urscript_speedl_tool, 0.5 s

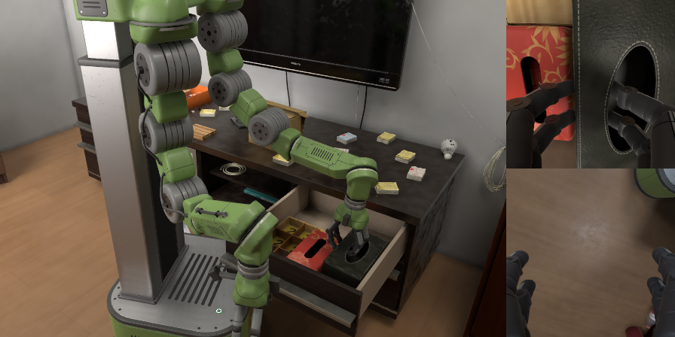R 0 726 663, 0 100 0, 23 0 97, 126, tips 18 -74 147, 18 74 147, -18 74 147, -18 -74 147. L 270 819 1046, -7 100 5, 80 9 -59, 30, tips 19 23 146, 18 -23 146, -18 -23 146, -18 22 146. Base. Camera 1271, 0 47 88, 100 0 0

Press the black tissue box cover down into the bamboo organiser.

speedl(in_tool([0.000, 0.000, 0.000, 0.00, 0.00, 0.00]), a=5) # right
rq_move(0) # right
set_thumb([0.000, 0.000, 0.000]) # right
set_index([0.000, 0.000, 0.000]) # right
set_middle([0.000, 0.000, 0.000]) # right
set_ring([0.000, 0.000, 0.000]) # right
speedl(in_tool([0.000, -0.012, 0.030, -0.14, 0.01, 0.00]), a=5) # left
rq_move(224) # left
set_thumb([0.000, 0.000, 0.000]) # left
set_index([0.000, 0.000, 0.000]) # left
set_middle([0.000, 0.000, 0.000]) # left
set_ring([0.000, 0.000, 0.000]) # left
set_base([0.000, 0.000, 0.000])
